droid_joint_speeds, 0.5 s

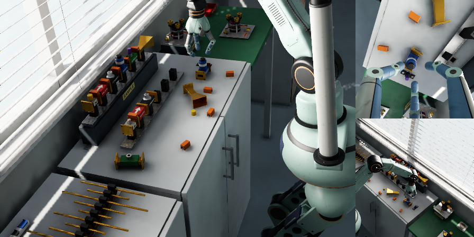R joints 30 27 89 5 58 -33, 453 -262 120, -1 1 -100, 100 0 -1, 50, tips 0 -33 147, 29 17 146, -29 16 147. Torso joints 272. Base. Camera -125 1326 1002, 33 -74 -58, -93 -35 -9

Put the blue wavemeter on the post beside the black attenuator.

[0.04, 0.04, 0.02, 0.03, -0.08, -0.06, 0.65, 0.000, 0.000, 0.000, 0.000, 0.000, 0.000, 0.000, 0.000, 0.000, 0.000, 0.000, 0.000, 0.000]
